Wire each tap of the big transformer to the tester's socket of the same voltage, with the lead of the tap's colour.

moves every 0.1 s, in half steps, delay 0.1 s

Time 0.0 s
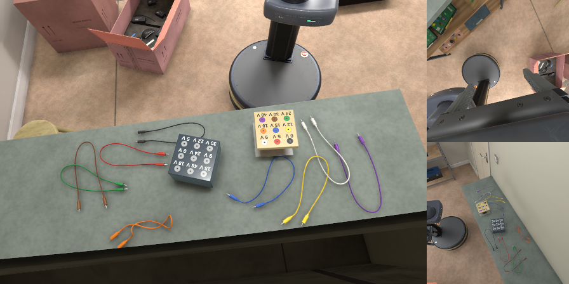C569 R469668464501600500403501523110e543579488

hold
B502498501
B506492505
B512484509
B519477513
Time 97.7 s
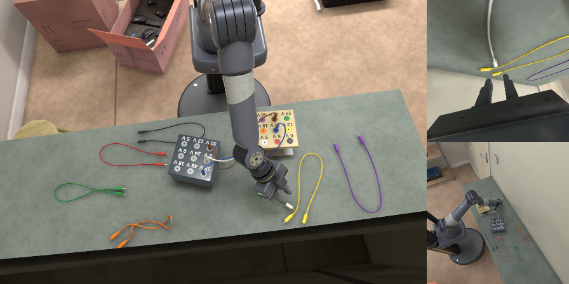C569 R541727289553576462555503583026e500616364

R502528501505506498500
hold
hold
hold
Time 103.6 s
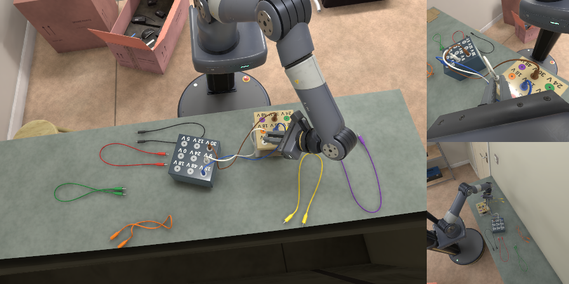C569 R525706334433565536546499589010e528620372

R497518501499502502500
R497522501
R497520501497502501500
R497514501
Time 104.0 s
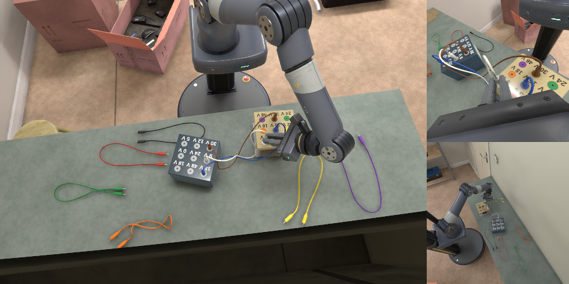C569 R525710334432564536547500588010e529622370

R497510501
R497510501
R497510503
hold
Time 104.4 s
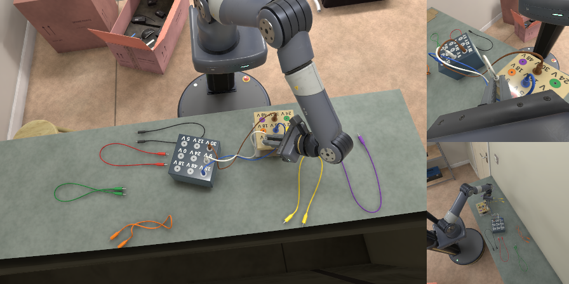C569 R525712334432564536548501588010e529624370

R495506502
hold
hold
R495510502
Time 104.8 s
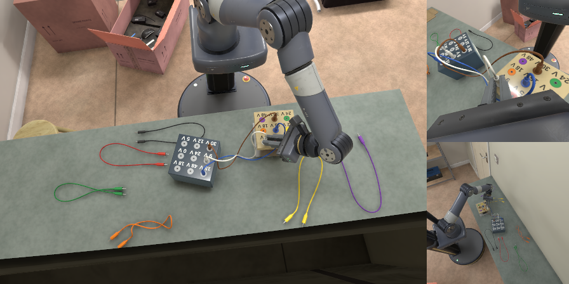C569 R525712334432564536548501588010e529624370

R497516501
R497518501
R495522502
R495522502
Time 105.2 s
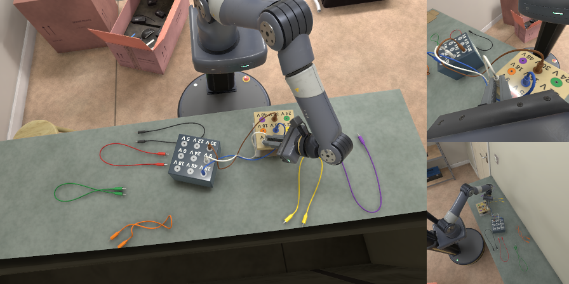C569 R525713334432563537548501588010e530626369

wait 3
R495516502
R495518502
hold
hold
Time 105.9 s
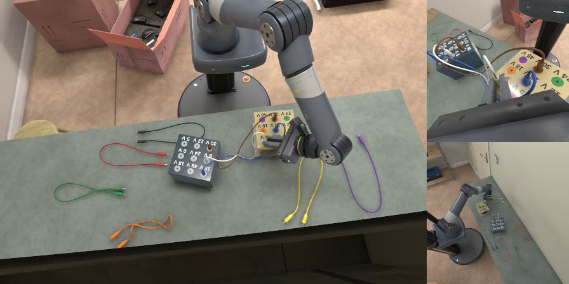C569 R525714334432563537548501588010e530626369

R495508502
R495498502
R495496502
hold
hold
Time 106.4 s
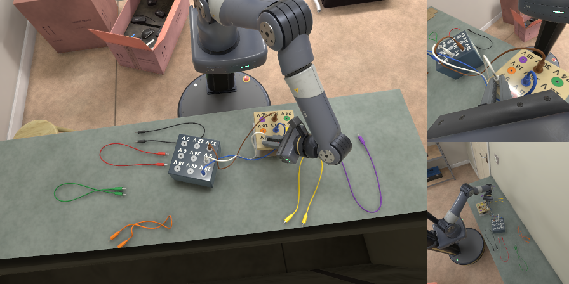C569 R525714334433564536548500588010e529625369

R497496501500500500516
hold
hold
hold
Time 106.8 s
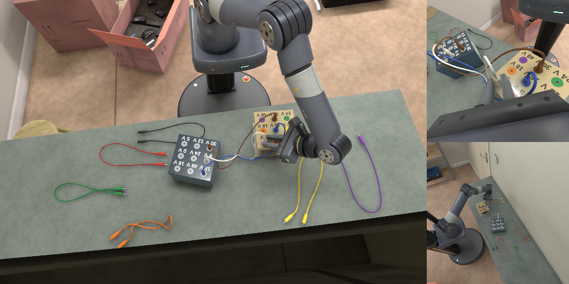C569 R525714334433564536548500588018e529625369

R503490499496500498500
R514476493493498495500
R521462485489498485500
R521452476484502471500
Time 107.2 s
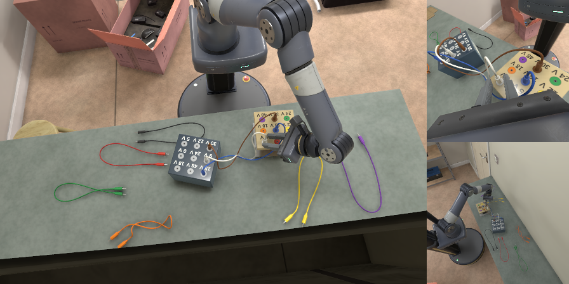C569 R527712333434566535547502588026e529623370

R501450468481508462500
R470456463484516456500
R447466462484522456500
R435476464481526457500
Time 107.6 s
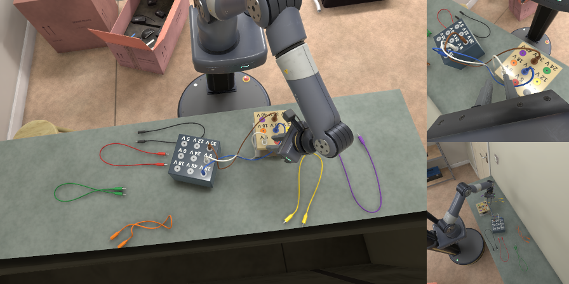C569 R527702326455585529553499585026e519611374

R430482466480528461500
R426484464479530463500
R424488463476530464500
R422490463475530468500
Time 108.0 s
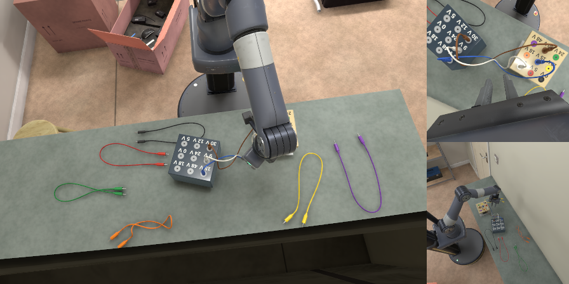C569 R512698318489597521568492573026e501601378

R420490464473532471500
R418492463470534472500
R418494463471534477500
R416492462469536480500
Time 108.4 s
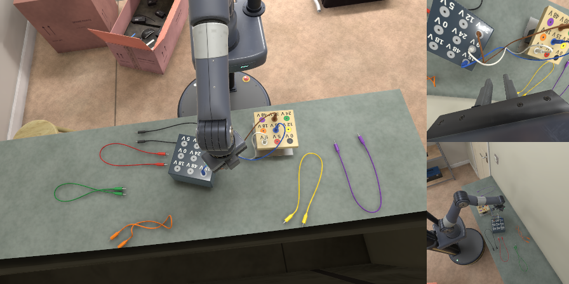C569 R495696309515599500582488556026e487596382

R414494461468536484500
R412494461467538486500
R409496459468538489500
R407496458468538493500
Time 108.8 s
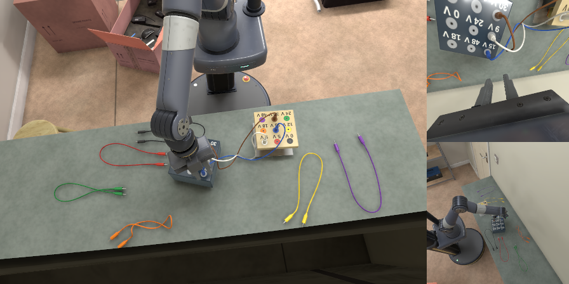C569 R476695300524593471593486534026e476594386

R403498457467540497500
R401500458468542499500
R399506457471544503500
R398512454472544504500
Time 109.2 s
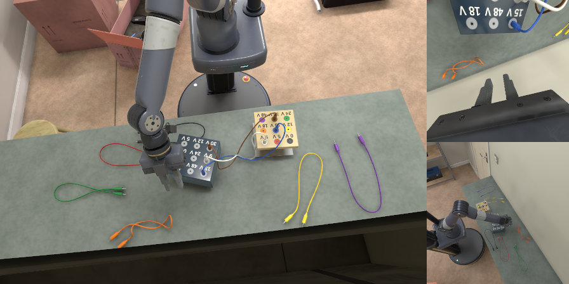C569 R455695291515581443599488508026e469595386

R396518454475544507500
R391526454478548510500
R400536455482546512500
R412546461484542513500
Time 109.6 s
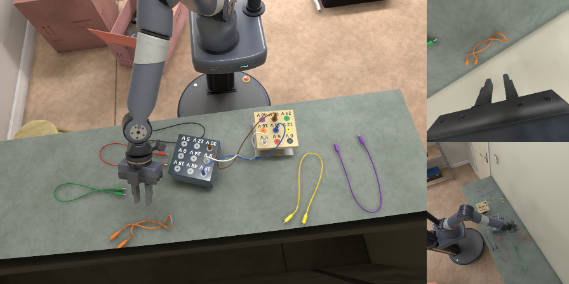C569 R432699280488569429597491476026e462602379

R420556464488542512500
R423570465492544514500
R427582467496544514500
R443584471498538510500
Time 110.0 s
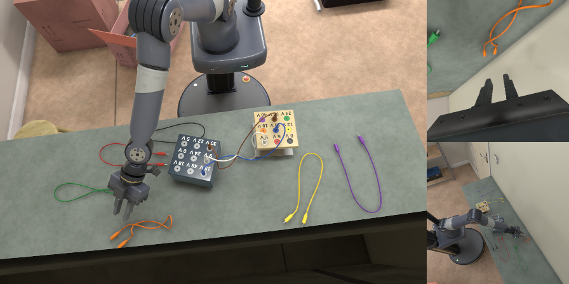C569 R412712272459560432584496446026e459618368

R457574478497530507500
R478556486498518506500
R494538493501506503500
R501518498
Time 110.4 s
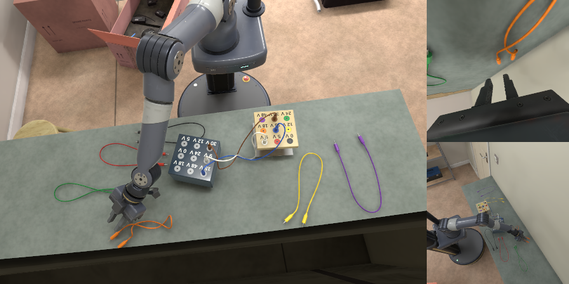C569 R402728267441557443570500428026e457636358

R503504499500500500500
hold
hold
hold
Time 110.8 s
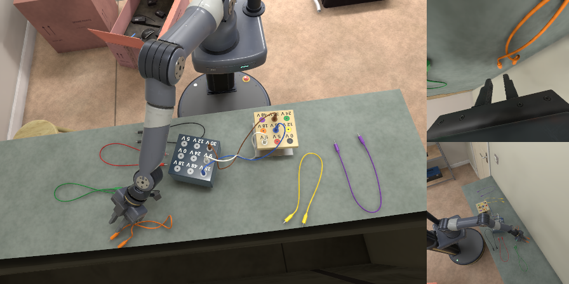C569 R402731267440557443569501428026e457639357

hold
hold
R504498502
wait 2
R500500500
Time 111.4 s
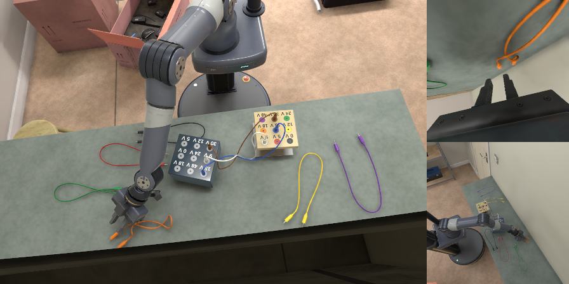C569 R402731267441557443569501428026e457639357

R492510488498502499500
R485522474499504497500
R484532471499504497500
R486534477498504499500
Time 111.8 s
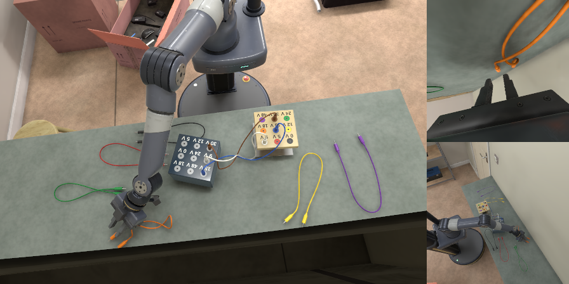C569 R400734263440558444568499427026e457644356

R490530487
R498522495
R500510500
hold
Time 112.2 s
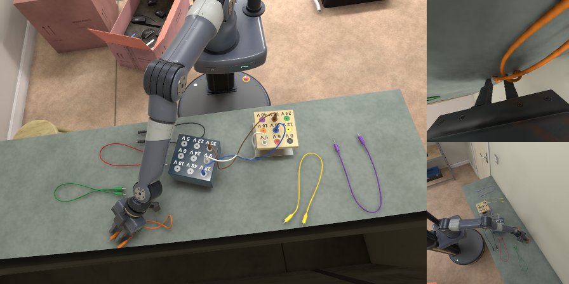C569 R398740260439557445567499426026e456653354

hold
R501502503500500500474
hold
hold
R499502502501500498500
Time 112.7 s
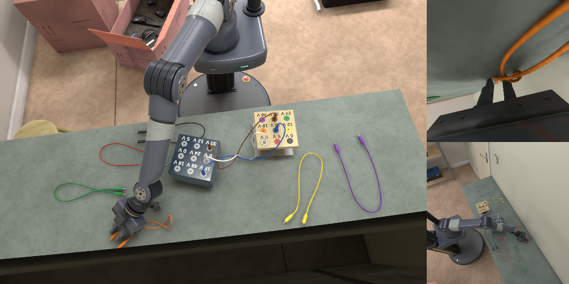C569 R398740260439557445567499426017e456654354

hold
hold
R501502503
hold
hold
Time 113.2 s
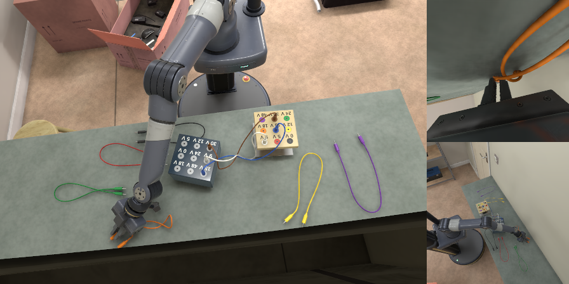C569 R398740260439557445567499425010e456654354

R501482503501498503500
R502460501506494507500
R504440500512486518500
R507436503519480528500
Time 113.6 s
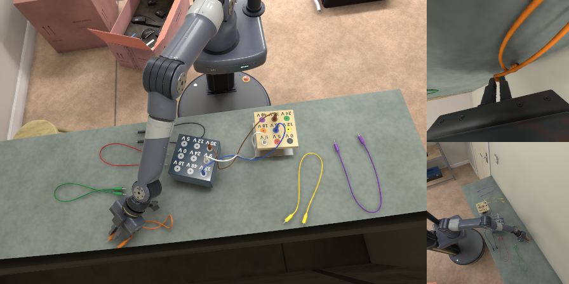C569 R398735260439556444569504428010e456651354

R510438502523476534500
R509436499524472536500
R508440501523470538500
R510440502523470538500
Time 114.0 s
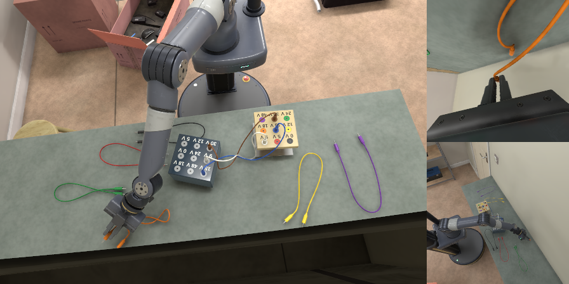C569 R400721260436550441577534446010e459641356

R511440500523470538500
R511438500523470538500
R510438502521470537500
R510436502521468537500
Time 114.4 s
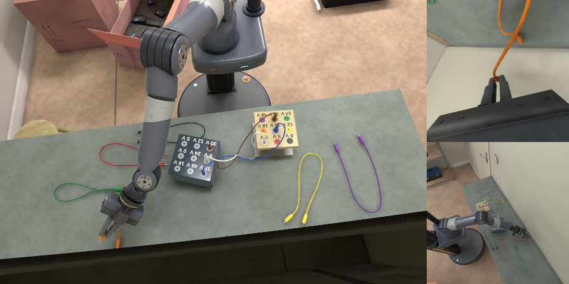C569 R403709260437542434572564472010e460631359

R510436502519468538500
R510436502519468538500
R513436501519466538500
R513436501516466539500
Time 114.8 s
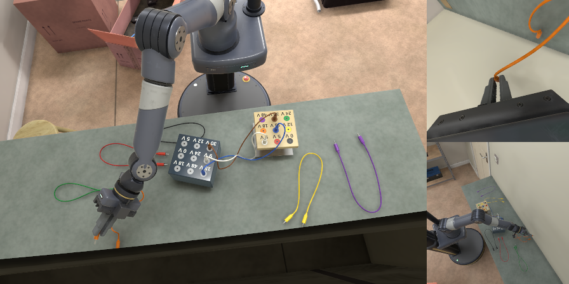C569 R405695260443535425553584499010e460622364

R512436503514466539500
R512434503514464539500
R512432503512464538500
R513434501510466539500
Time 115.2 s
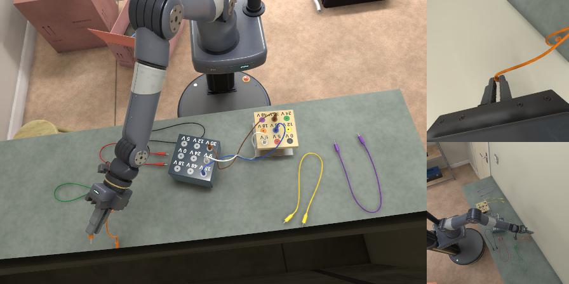C569 R408681260455529415524595520010e459614370

R513434501509466541500
R515434500509464541500
R514436502509464541500
R514436502506464542500
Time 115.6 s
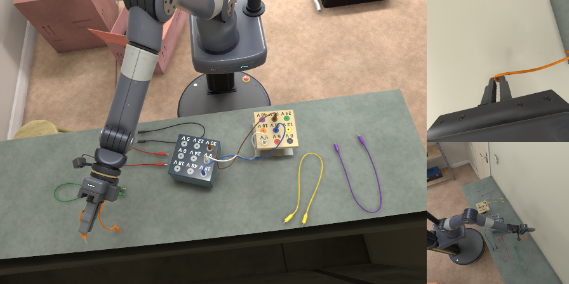C569 R410667260470524407489595528010e458607377

R514436502506464542500
R514440502506464542500
R513442499504466543500
R513442499504466543500
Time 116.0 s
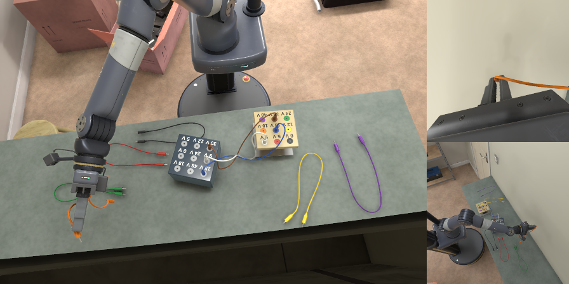C569 R413653260489521403452585524010e456603382

R513444499504466543500
R513446499502468540500
R509466499501480524500
R504488502501494509500
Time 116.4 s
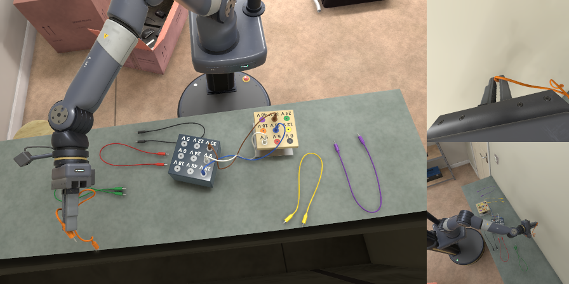C569 R415642259505522403426566511010e454602384

hold
hold
hold
hold
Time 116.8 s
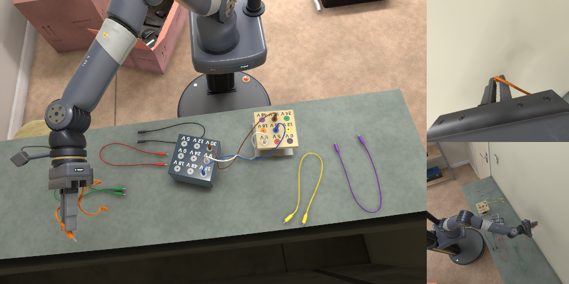C569 R416642259506523403424565510010e454602384

hold
hold
R513482505501484518500
R525472508506470533500
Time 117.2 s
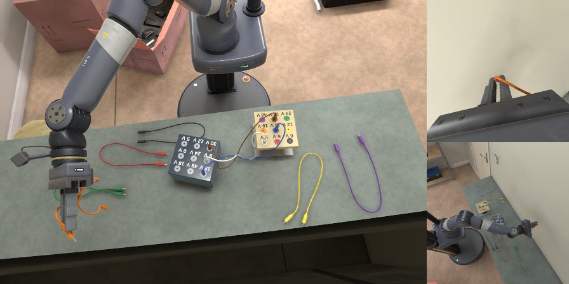C569 R416642259507523403423563509010e454602384

R528498516513464536500
R528534521518464534500
R523554523521462533500
R518558525521460533500
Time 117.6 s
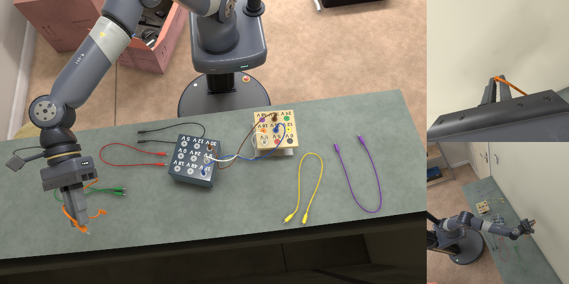C569 R422644262525537410409540491010e452603384

R511556524520460530500
R510556524520460530500
R510556522518460529500
R512556523518458529500
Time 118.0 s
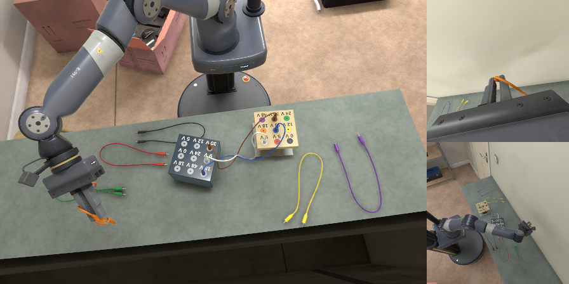C569 R424657267539557428408521468010e448610380

R514554523514458528500
R515556526512458529500
R520566535512458529500
R529576545510460528500
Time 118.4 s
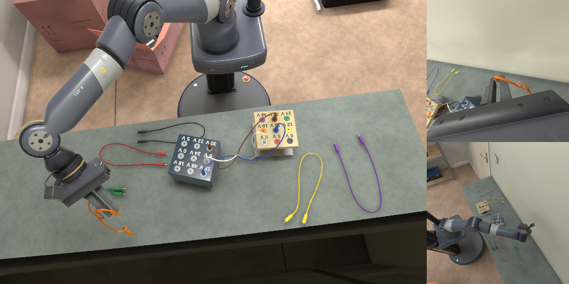C569 R427670272544573448420507441010e446618374

R540568560505472519500
R548556577501486513500
R557540591496494509500
R564532599493498506500
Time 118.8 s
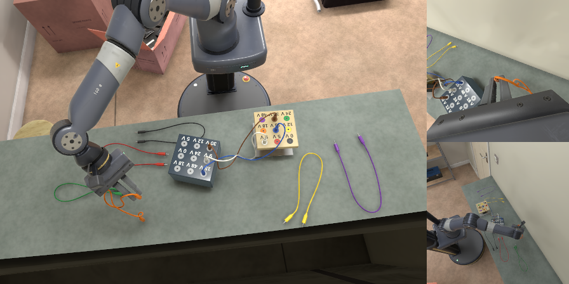C569 R436685286542580458431498428010e451611377

R565532602496498505500
R564540599498498504500
R551556578503498499500
R535570556509500495500
